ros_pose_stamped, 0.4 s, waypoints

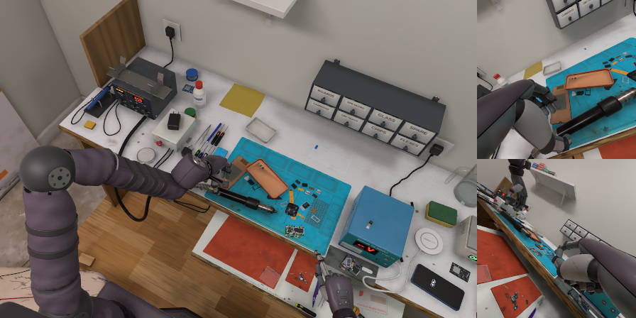R 492 -333 811, 50 30 -81, 70 41 58, 0, tips 35 89 106, 29 117 140, 6 32 67, -9 29 61, -21 30 56. L 605 80 862, 2 -17 -99, -99 -11 0, 52, tips 15 -8 140, 21 -75 140, 3 -75 141, -13 -77 136, -27 -79 121. Camera 75 -186 1932, 51 21 -84, 46 -89 6
right_pose: {position: {x: 0.4918, y: -0.3327, z: 0.8113}, orientation: {x: 0.472, y: 0.827, z: 0.267, w: 0.152}}
right_gripper: {position: 0.0000}
right_thumb: {thumb_x: 0.0347, thumb_y: 0.0890, thumb_z: 0.1056}
right_index: {index_x: 0.0293, index_y: 0.1174, index_z: 0.1402}
right_middle: {middle_x: 0.0056, middle_y: 0.0316, middle_z: 0.0670}
right_ring: {ring_x: -0.0085, ring_y: 0.0289, ring_z: 0.0611}
right_little: {little_x: -0.0210, little_y: 0.0301, little_z: 0.0559}
left_pose: {position: {x: 0.6055, y: 0.0805, z: 0.8624}, orientation: {x: 0.743, y: -0.664, z: 0.065, w: 0.058}}
left_gripper: {position: 0.0517}
left_thumb: {thumb_x: 0.0150, thumb_y: -0.0085, thumb_z: 0.1398}
left_index: {index_x: 0.0210, index_y: -0.0753, index_z: 0.1405}
left_middle: {middle_x: 0.0034, middle_y: -0.0751, middle_z: 0.1406}
left_ring: {ring_x: -0.0126, ring_y: -0.0768, ring_z: 0.1363}
left_little: {little_x: -0.0271, little_y: -0.0789, little_z: 0.1207}

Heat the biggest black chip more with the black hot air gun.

right_pose: {position: {x: 0.4918, y: -0.3329, z: 0.8112}, orientation: {x: 0.472, y: 0.827, z: 0.267, w: 0.152}}
right_thumb: {thumb_x: 0.0346, thumb_y: 0.0894, thumb_z: 0.1052}
right_middle: {middle_x: 0.0057, middle_y: 0.0314, middle_z: 0.0672}
right_ring: {ring_x: -0.0085, ring_y: 0.0289, ring_z: 0.0610}
right_little: {little_x: -0.0212, little_y: 0.0301, little_z: 0.0567}
left_pose: {position: {x: 0.6051, y: 0.0813, z: 0.8379}, orientation: {x: 0.743, y: -0.664, z: 0.064, w: 0.058}}
left_thumb: {thumb_x: 0.0151, thumb_y: -0.0088, thumb_z: 0.1394}
left_index: {index_x: 0.0210, index_y: -0.0756, index_z: 0.1404}
left_middle: {middle_x: 0.0033, middle_y: -0.0752, middle_z: 0.1407}
left_ring: {ring_x: -0.0126, ring_y: -0.0767, ring_z: 0.1362}
left_little: {little_x: -0.0271, little_y: -0.0788, little_z: 0.1208}
